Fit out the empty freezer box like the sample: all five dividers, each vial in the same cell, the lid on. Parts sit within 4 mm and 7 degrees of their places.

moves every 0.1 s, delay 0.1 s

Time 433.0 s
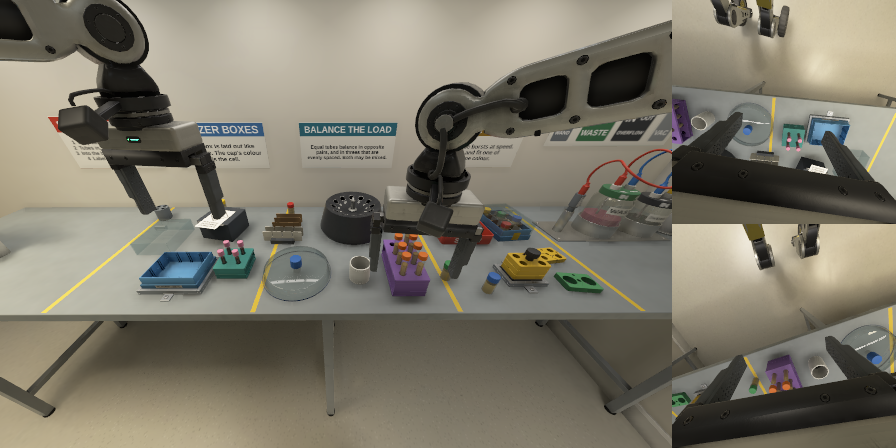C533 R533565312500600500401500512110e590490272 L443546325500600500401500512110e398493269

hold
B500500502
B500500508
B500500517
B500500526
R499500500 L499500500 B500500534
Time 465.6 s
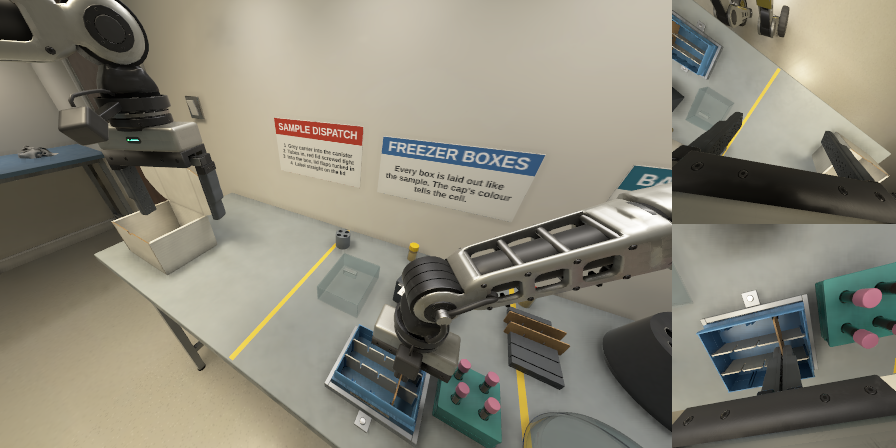C533 R532609295500600500587501451001e595520285 L443546325500600500401500512110e398493269

R500506500
R500506500
R500506500
R500506500e496500502
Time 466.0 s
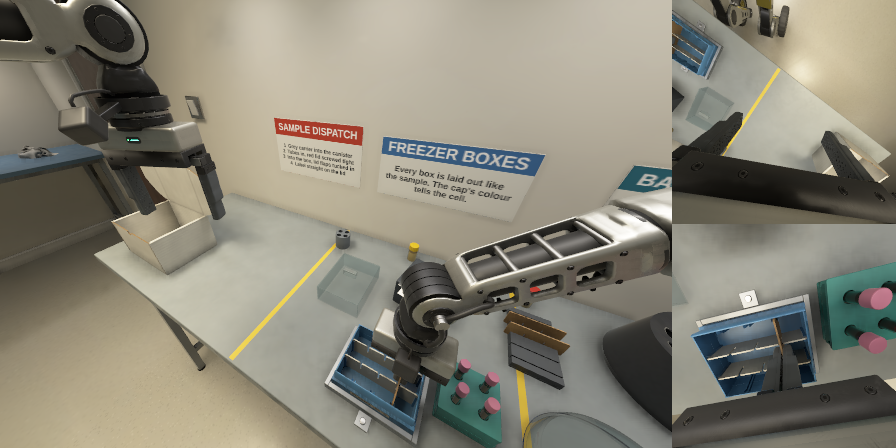C533 R532612295499600500587501450001e595522286 L443546325500600500401500512110e398493269

R500506500
R500505500
hold
hold
R500501500500500499515
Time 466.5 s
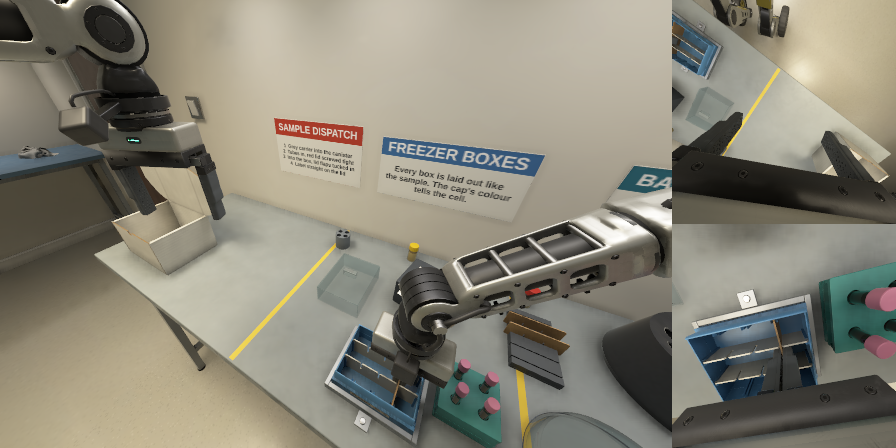C533 R532613295499600500587501451001e594522287 L443546325500600500401500512110e398493269

R500498500
R500489500
R501477500
R505467502500498500500
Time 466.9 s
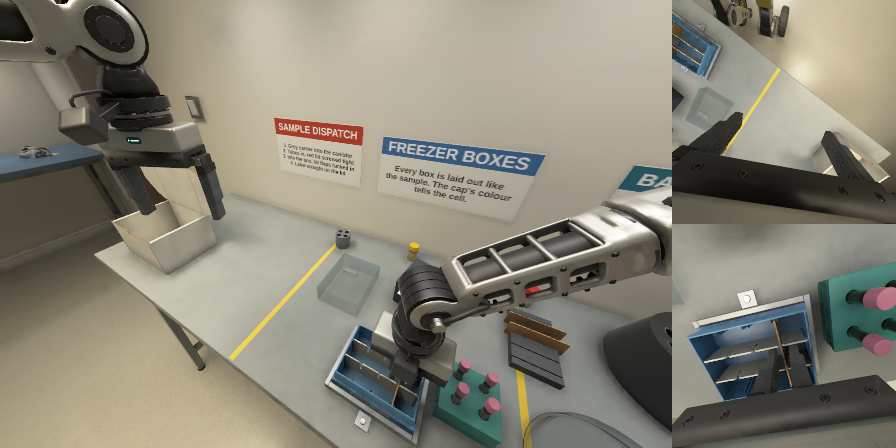C533 R532610295500600500587500451016e595519285 L443546325500600500401500512110e398493269

R511463504500494500500
R524467508500486500500
R538475512500479500503
R547483514499474500500
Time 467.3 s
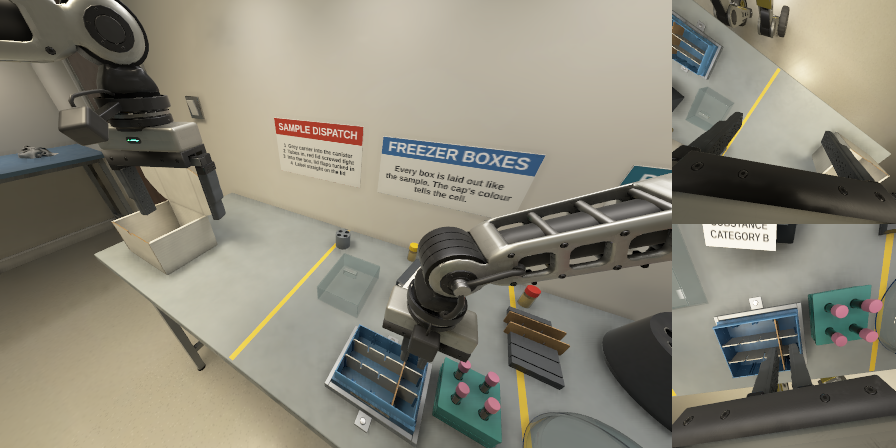C533 R537597296500600501592500460016e602514280 L443546325500600500401500512110e398493269

R550489516499472499500
R550494517500471499500e528506470
R551498517500471500500e524507471
R551500516500471500500
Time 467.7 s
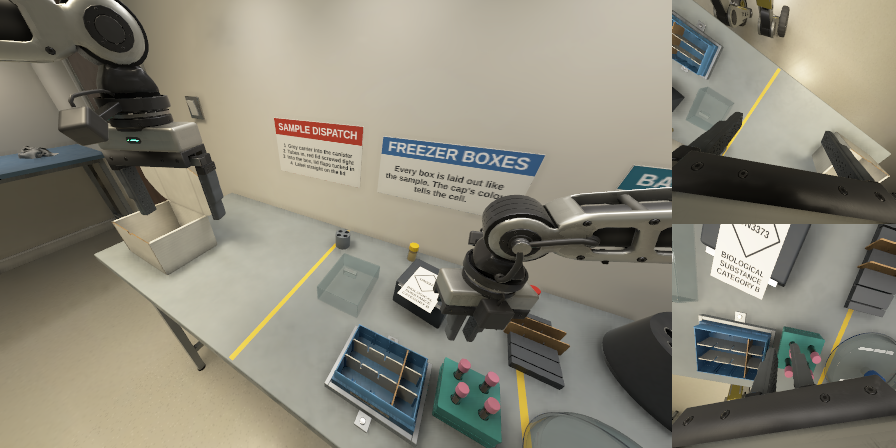C533 R560592304500600500600500503019e618516263 L443546325500600500401500512110e398493269

R551500516500471499503
R551500516500471499500
R551501517500471500500
R551503517500471500500
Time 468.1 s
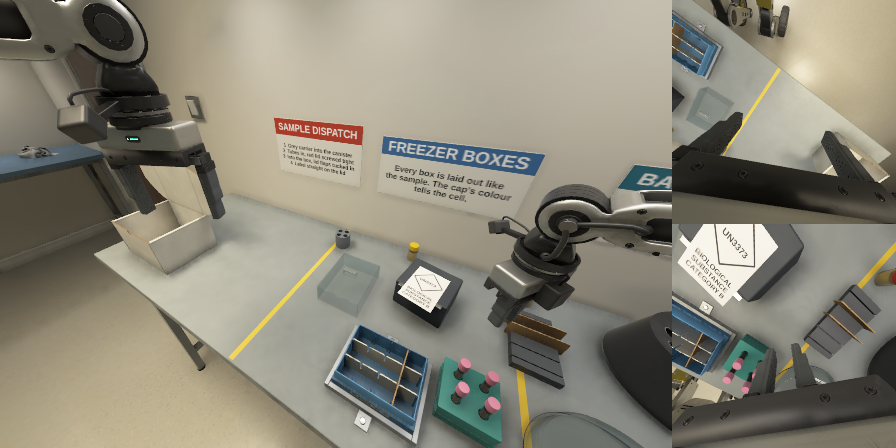C533 R580591310500600500592500539022e624520256 L443546325500600500401500512110e398493269

R551505517501471499500e505506492
R548509515501472499500e503505496
R543512514500475499500
R533518510500481499500
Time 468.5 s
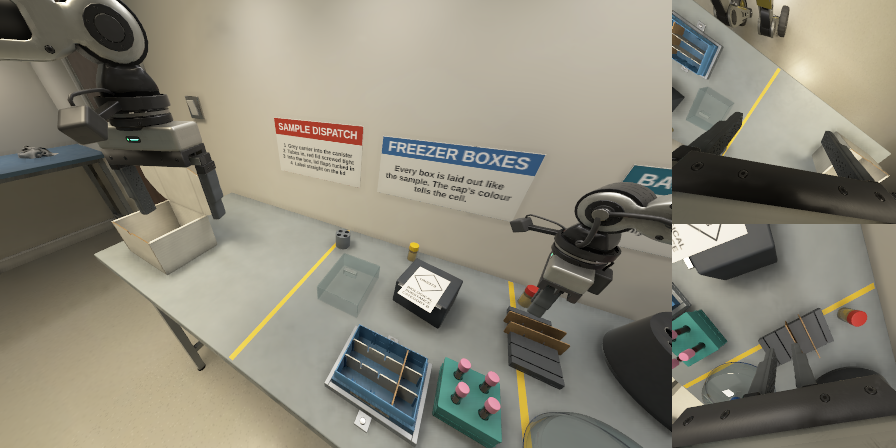C533 R601594317500600500569500573022e627523251 L443546325500600500401500512110e398493269

R522521508500487500500
R511519504500493500500
R503515502
R500510500
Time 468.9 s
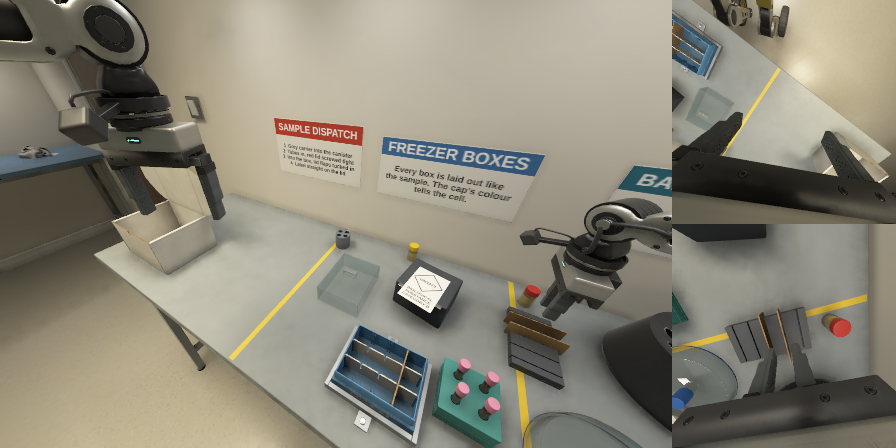C533 R611602320500600499553500585022e626527253 L443546325500600500401500512110e397493269

R500506500
hold
R500501500
hold
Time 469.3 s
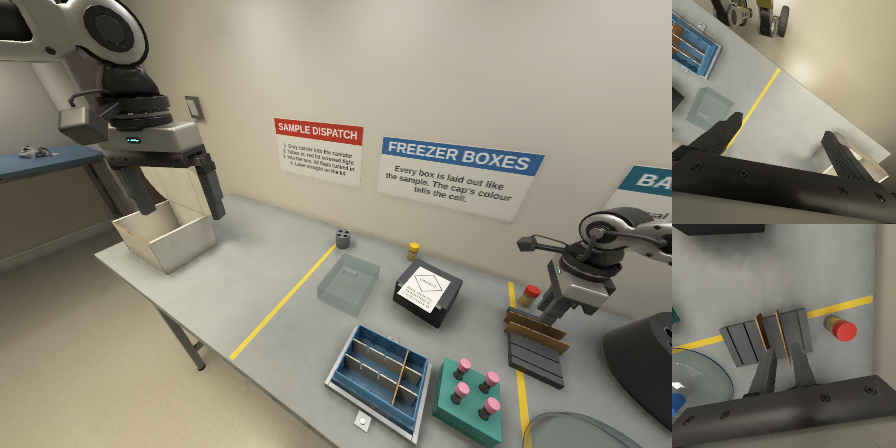C533 R612605320500600500552500585022e626528253 L443546325500600500401500512110e397493269

hold
R499510501500499500500
R499520501
R500523501
R500519500
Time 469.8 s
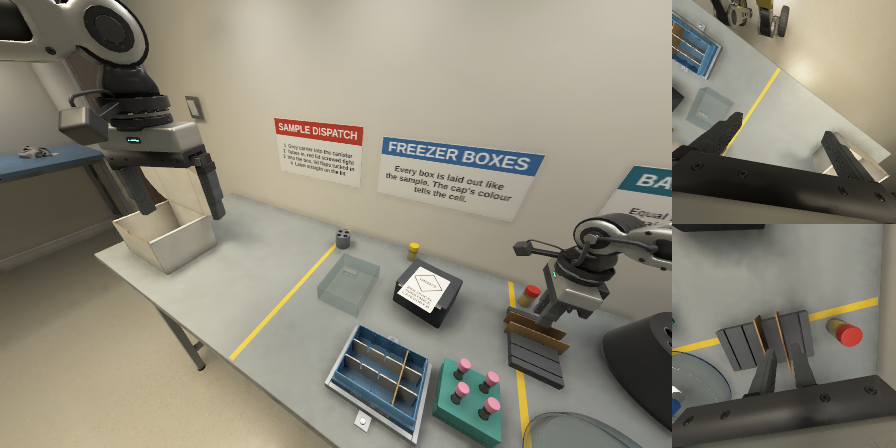C533 R611610321500600500552500586022e626530255 L443546325500600500401500512110e398493269

R500512500
R500505500501500500478
R500501500
hold
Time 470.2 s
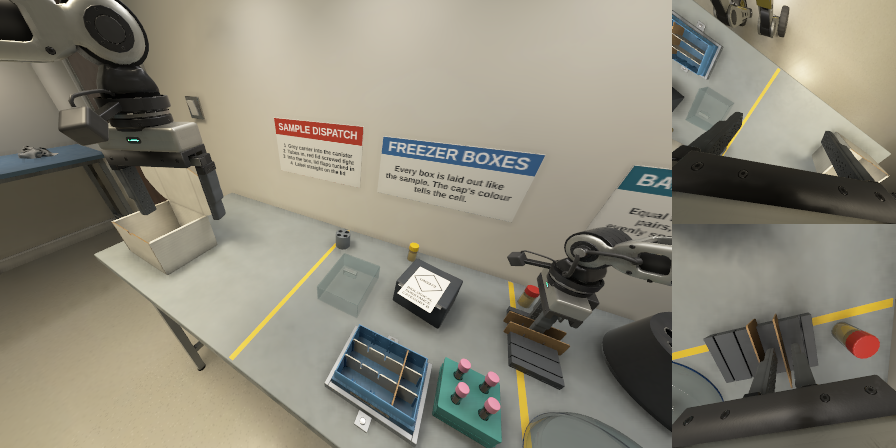C533 R611615321500600500552500586007e625531256 L443546325500600500401500512110e398493269

hold
R500498500
R500487500
R499474500
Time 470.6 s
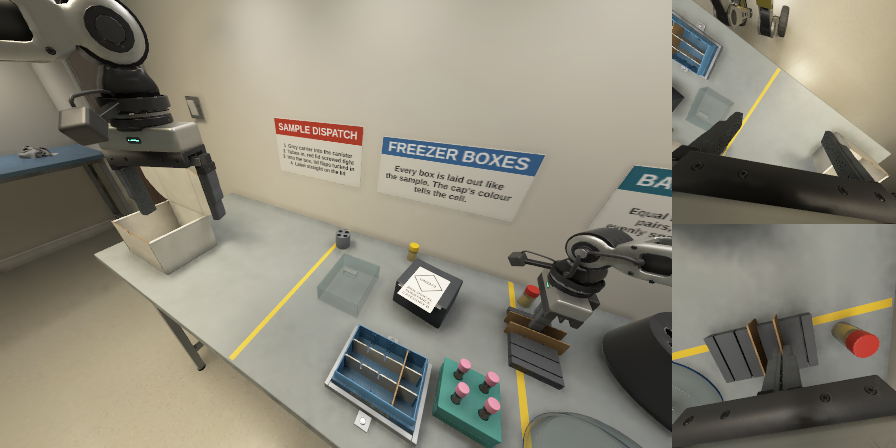C533 R611613321500600500552499586001e626531255 L443546325500600500401500512110e397493269

R498463500e502485492
R496458499500502500500
R485459496499508500500
R472463493499515500500
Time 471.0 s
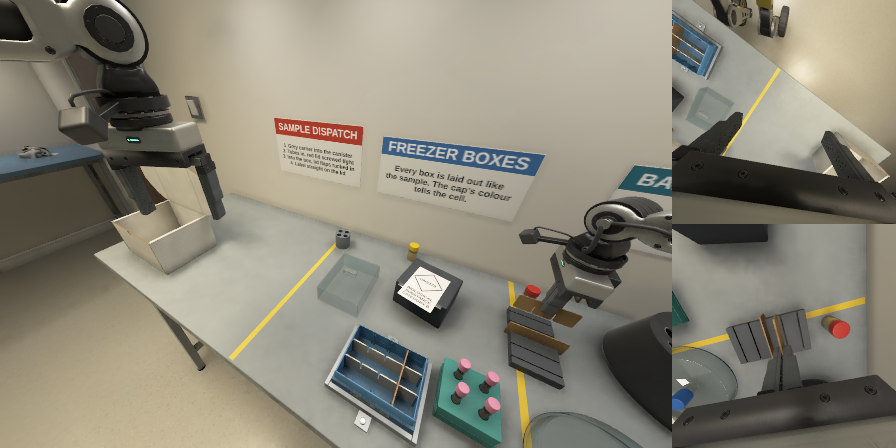C533 R610598320500600501554499584001e627526252 L443546325500600500401500512110e398493269

R456472489500522500500
R445481486500527500500
R440490485500530501500e491486512
R439495485500531501500e487485518
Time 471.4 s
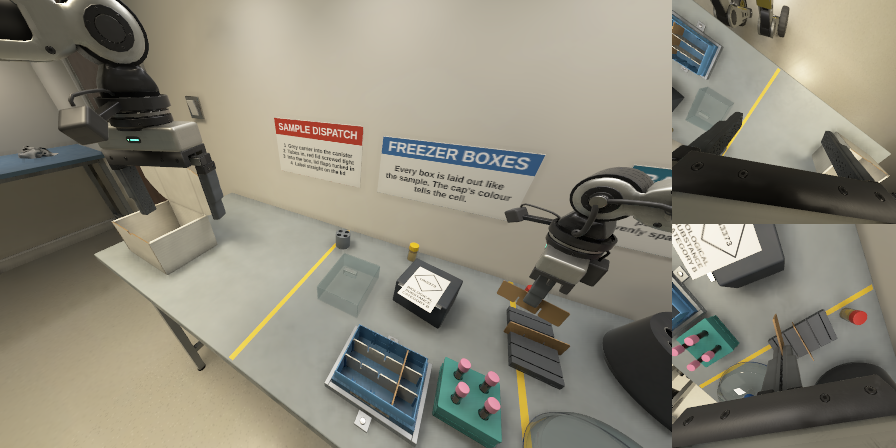C533 R590587315501600500579499562001e626521252 L443546325500600500401500512110e398493269

R439499484500532501500e484486522
R440500485500532501500e480486526
R440500485499532500500
R439501485499532500500
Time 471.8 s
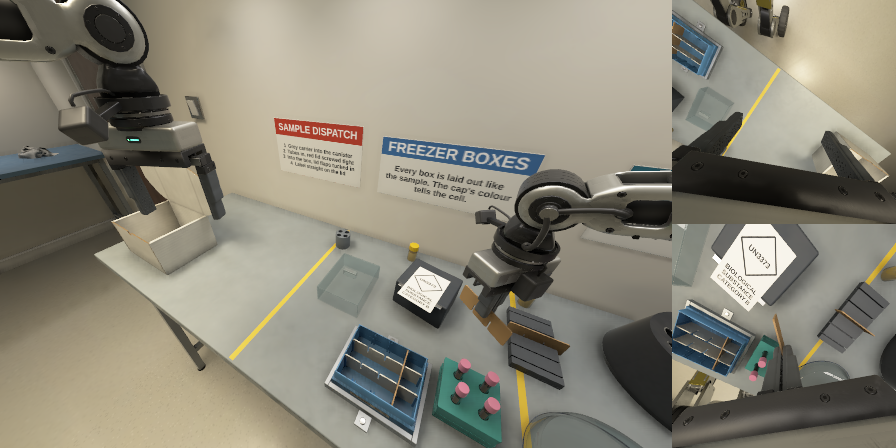C533 R565587309501600501598499521001e619515261 L443546325500600500401500512110e398493269

R439504484500532501500
R441506484500531501500
R444510486500529501500e457490530
R450514488500527500500
